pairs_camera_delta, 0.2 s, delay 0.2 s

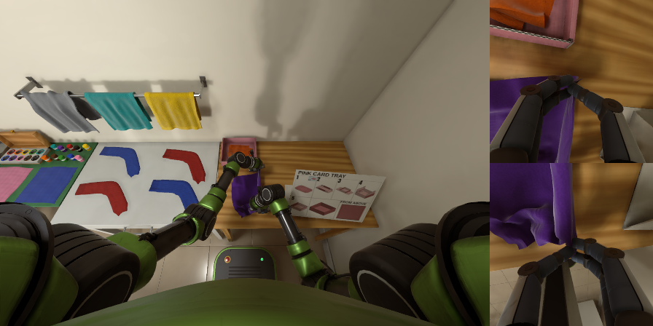R 86 251 868, 18 53 83, 98 -13 -13, 0, tips 0 -5 141, 12 7 145, -12 6 144. L 77 34 1006, 22 26 94, 97 -16 -19, 0, tips 0 3 141, 12 -6 145, -12 -6 145. Base. Head 0 57. Camera 950, 0 -54 -84

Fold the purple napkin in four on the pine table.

R: position x=+28 y=+13 z=+20 rotation rx=+0.1 ry=+1.9 rz=-1.2 thumb thumb_x=+0 thumb_y=+11 thumb_z=-6 index index_x=+0 index_y=-11 index_z=-5 middle middle_x=+0 middle_y=-10 middle_z=-5 | L: position x=+27 y=+13 z=+20 rotation rx=+1.9 ry=+0.5 rz=-0.5 thumb thumb_x=+0 thumb_y=-12 thumb_z=-6 index index_x=+0 index_y=+11 index_z=-6 middle middle_x=+0 middle_y=+13 middle_z=-6 | base forward=+0 left=+0 turn_left=+0.0
